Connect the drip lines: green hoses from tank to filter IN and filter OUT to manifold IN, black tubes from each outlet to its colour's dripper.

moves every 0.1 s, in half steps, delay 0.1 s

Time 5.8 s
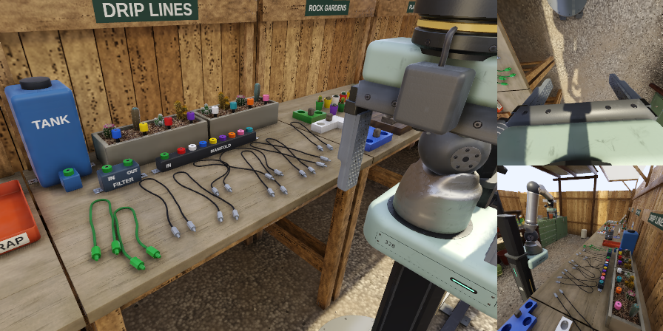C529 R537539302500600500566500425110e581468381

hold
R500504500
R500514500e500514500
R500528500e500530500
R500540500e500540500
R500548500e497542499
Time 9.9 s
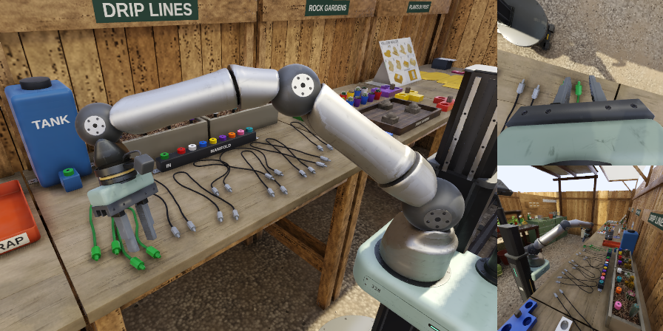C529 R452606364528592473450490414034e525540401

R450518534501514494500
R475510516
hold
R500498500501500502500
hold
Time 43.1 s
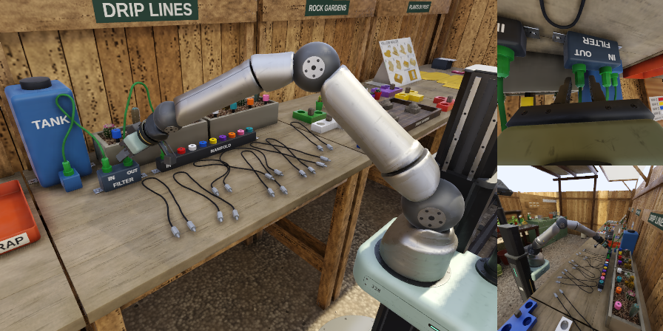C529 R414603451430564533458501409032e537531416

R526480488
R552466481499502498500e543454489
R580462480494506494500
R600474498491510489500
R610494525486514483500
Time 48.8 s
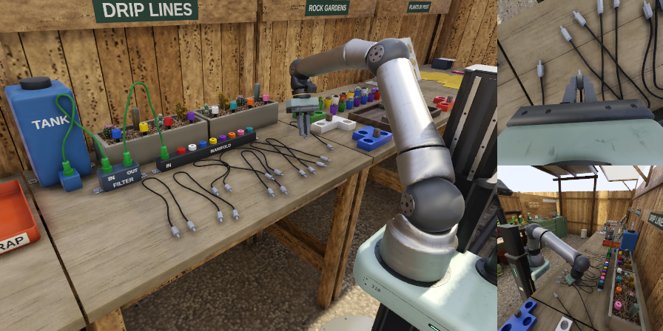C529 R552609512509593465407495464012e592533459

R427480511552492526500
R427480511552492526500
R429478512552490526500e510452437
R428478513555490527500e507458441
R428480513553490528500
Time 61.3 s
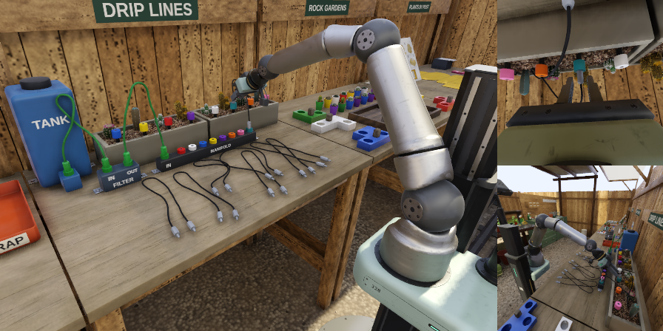C529 R492585542451562561421499438027e576522442

R562476423484496475500e548458453
R565486423476496466500e535468459
R565498420471496459500e522478467
R570508424469494456500
R574520429468492457500
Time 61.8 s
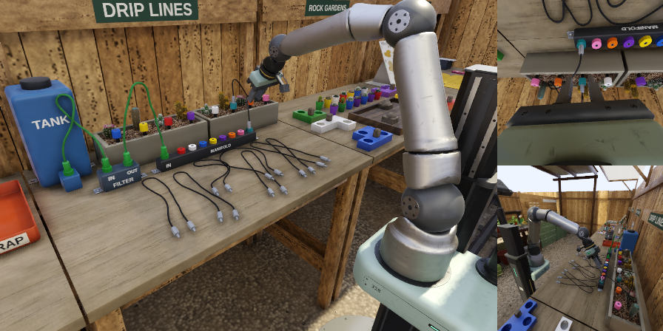C529 R509581521471584546425510435029e586511430

R574532434466490458500
R575544438465490456500
R573550444463490457500
R573550444463488460500
R574552446461488461500e497516533
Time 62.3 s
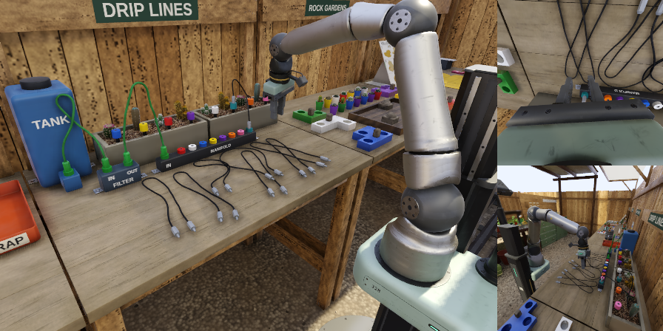C529 R529591503504599516437515424029e586511429

R576552444459490462500e498520537
R576552444458492463500e495524537
R573550444460492466500
R569548449466494472500
R558540456474496478500
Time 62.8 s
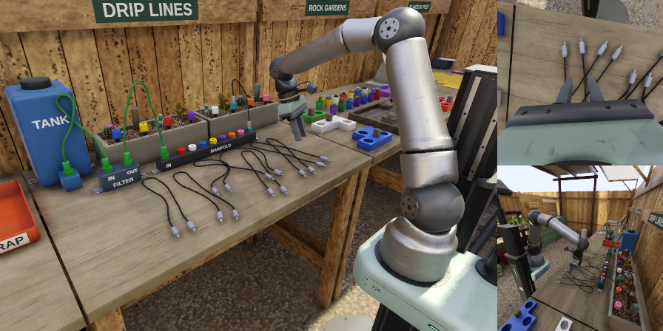C529 R550605488536592482447504415029e585516437

R542528469484498486500
R523514483
hold
R500500500499500498500
hold
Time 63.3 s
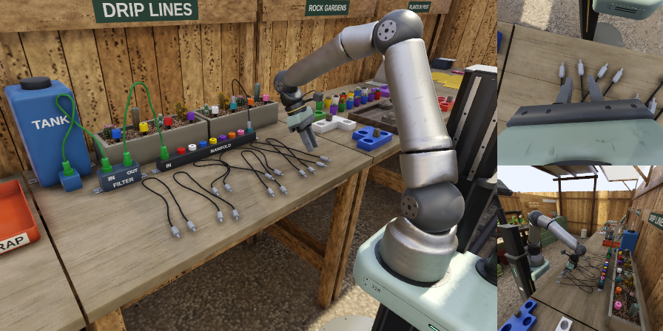C529 R557610482544586474449500414029e585517439

hold
R513514491496500493500
R527528483491500487500
R529536479487502480500
R526538481488502477500e487528535
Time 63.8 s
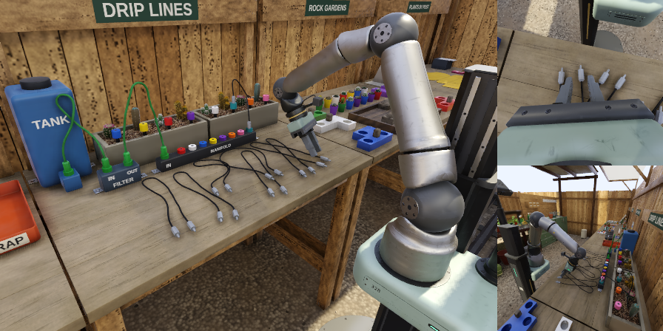C529 R561614480550581470449500414029e584518440

R519540488492500484500
R510534494
R501520497
hold
hold
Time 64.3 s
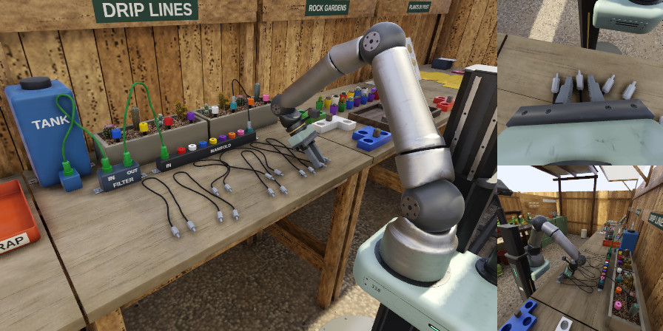C529 R564622478557574465448500414029e581523447

R501502502500500500471
hold
hold
R500502500
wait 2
R493478504502500503500
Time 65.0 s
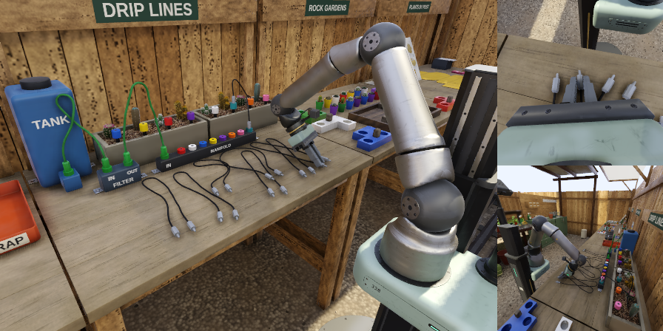C529 R564622478557574465448500414012e581524447

R483458511504502507500
R462454522511504514500
R440462533519504523500
R429470538528506532500e513480475
R426478540533508541500e519476471
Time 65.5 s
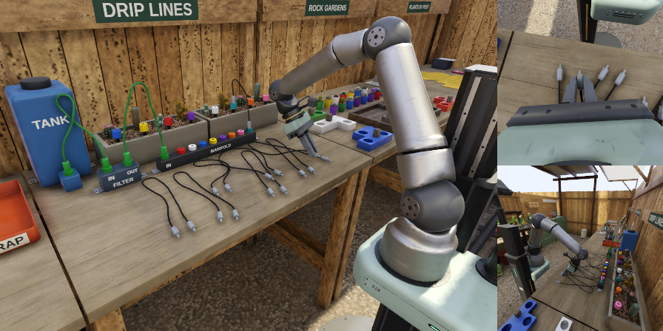C529 R556613482548583471446502416012e582520442

R426480544537510543500e521472465
R425480543538510545500e520472464
R425482543538508545500
R425482543538508545500
R424482541536510546500
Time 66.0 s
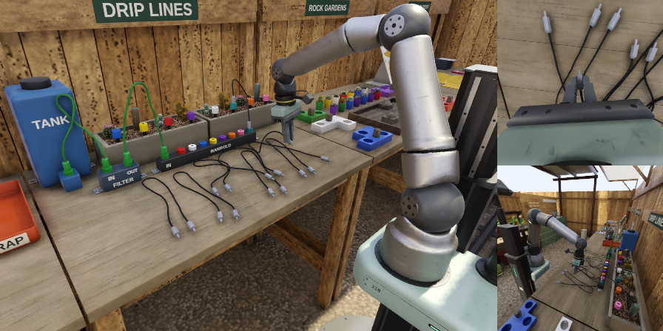C529 R536607494510599500438506422012e587513434

R427482542536510546500
R425482543538508545500
R425482543538508545500
R426486544537510543500
R430490547535508540500
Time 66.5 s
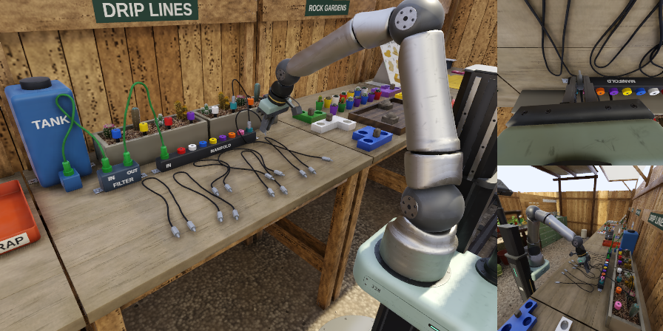C529 R515602506471589534429504430012e588509427

R431500548527506531500
R437506550518504521500
R451512543510502512500
R471514533
R486510516
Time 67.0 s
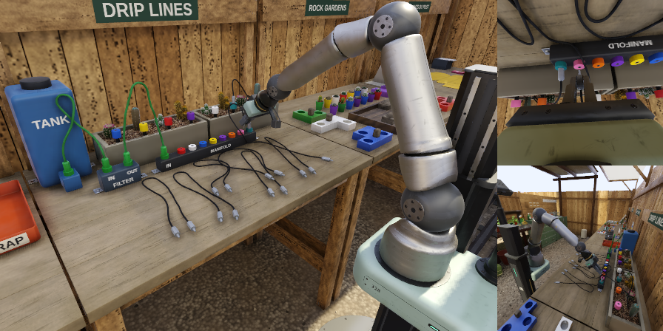C529 R498602518453570554425500434012e578513430

R496504505
R500500500
hold
hold
hold
R500506500501500502500
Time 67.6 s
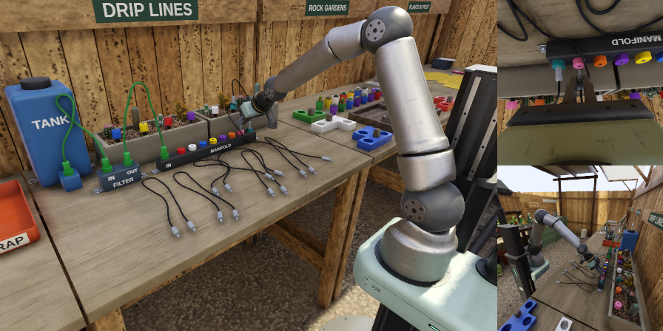C529 R496603521453570554425500434012e576515432

R500510500
R499512498501500502500
R500514500
R502526499499500498500
R502536499498500497500
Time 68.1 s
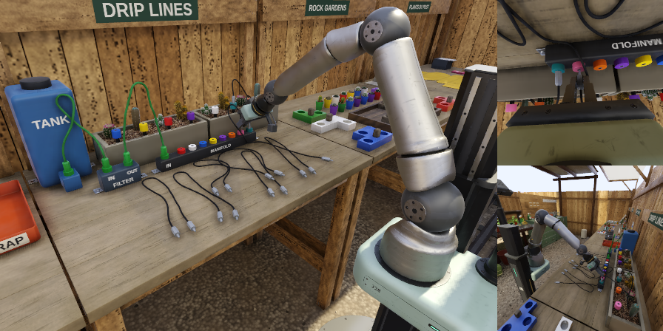C529 R496605521452569555425500434012e575516432

R502544499494500494500
R502548499491500494500
R502544499491500494500
hold
hold
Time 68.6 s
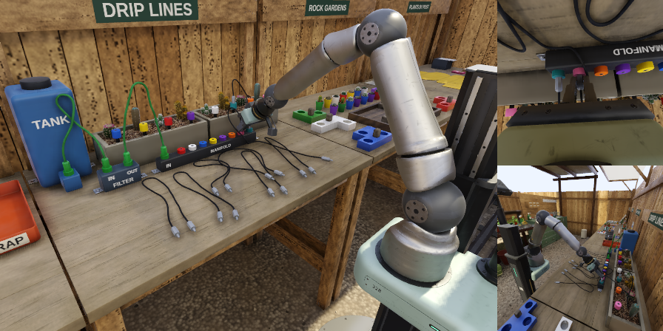C529 R496608520451568555425499434012e574517433

R502518499495500496500
R500500500499500498500
R500494500
hold
hold
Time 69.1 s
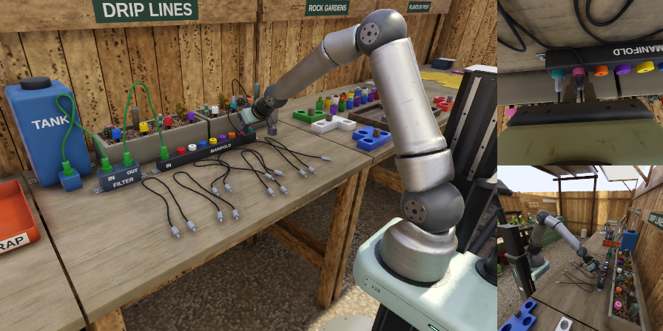C529 R496608520452569554425500434012e574516433

R500494500501500502514
hold
hold
hold
R507494493
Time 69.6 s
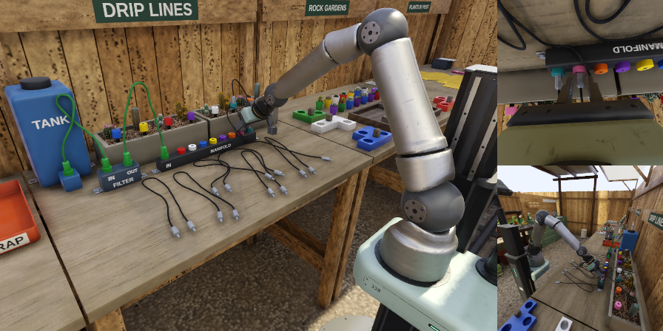C529 R496607521451568554425499434026e574516433

R518478479
R532468465498500494500
R546466457494500487503
R559476458489502476500e541474464
R571494462485500462500e529482475
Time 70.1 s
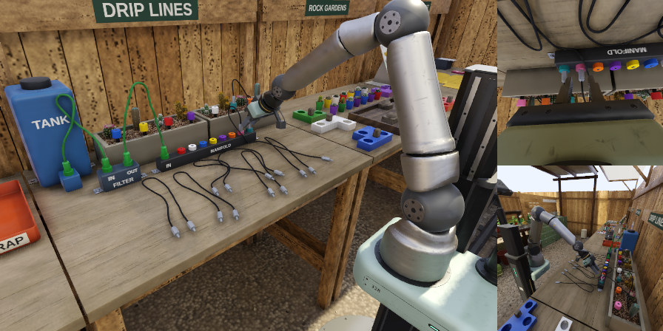C529 R504600513456573553425503434029e581511426

R578508469482498452500
R582514472478496450500
R580516473475492450500
R581516475472490452500
R581518475468488454500
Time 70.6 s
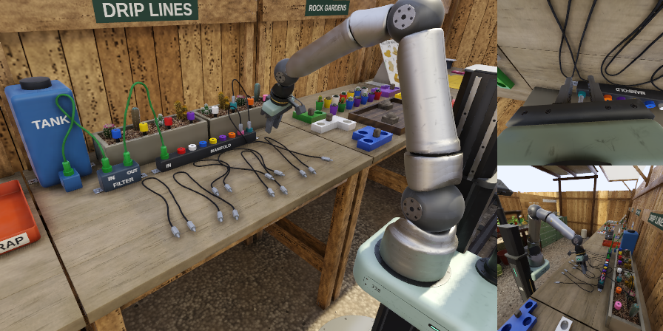C529 R525602504491593536434521428029e585508422

R581518475463488457500
R583516473458488460500
R584516475455488462500e501524549
R581516475454490465500e503528553
R581518475455492470500
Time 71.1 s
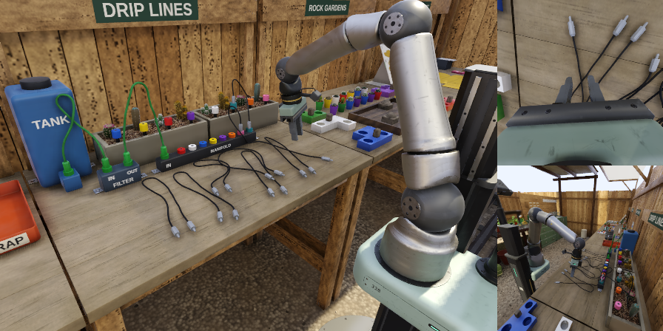C529 R548606497525597501450514415029e585512431

R575514476463496476500
R564512481475498483500
R542508488486498490500
R518504495495500496500
hold
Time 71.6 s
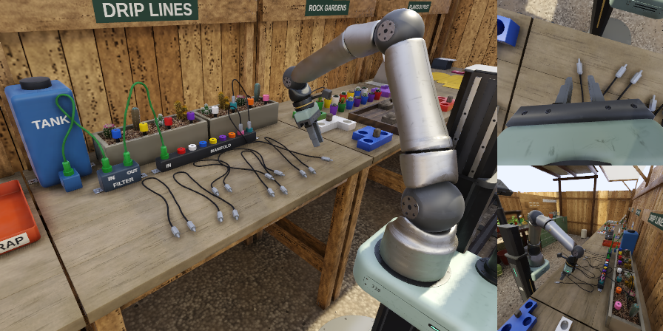C529 R564609492541589479454500411029e586516438

hold
hold
R512514492496500493500
R525530487492500484500
R529538486489500479500
R527540487488500477500
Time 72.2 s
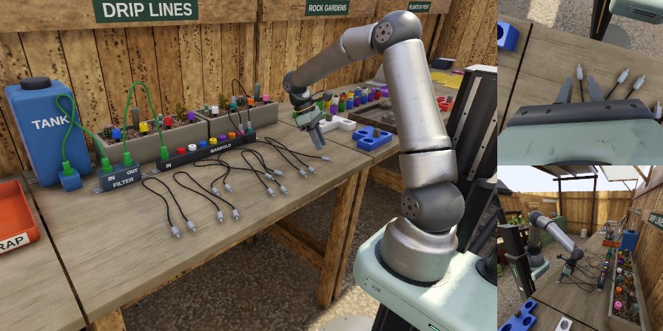C529 R567613490546585476454500411029e585518440

R518540491492500484500
R507536496
R503520498
hold
R500502500500500500500
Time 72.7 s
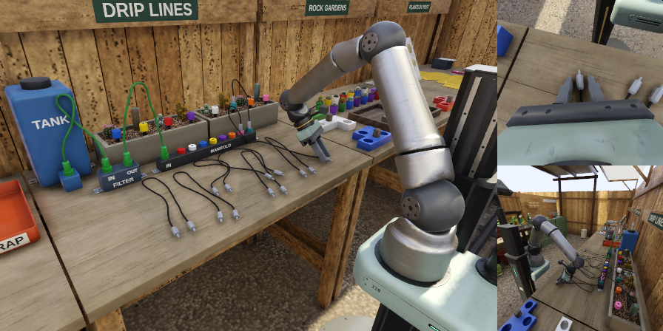C529 R571622488556578471454500411029e581523446

R500502500500500500471
hold
hold
hold
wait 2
R498480504501500502500e510494496
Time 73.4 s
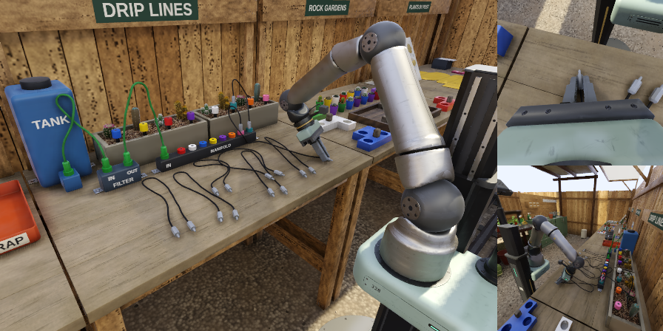C529 R571622488556578471454500411012e581523446

R494456513502502503500
R480438536511506510500
R463434561519508519500
R457436575527510528500
R453440579533512533500
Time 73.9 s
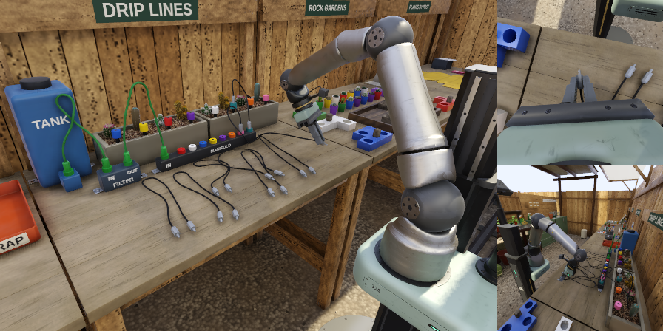C529 R565608498546586477449504414012e583520443

R453442582535514537500
R453444582536516538500e523490492
R453444582538516537500e523490492
R451444583538514537500
R451444583537514540500
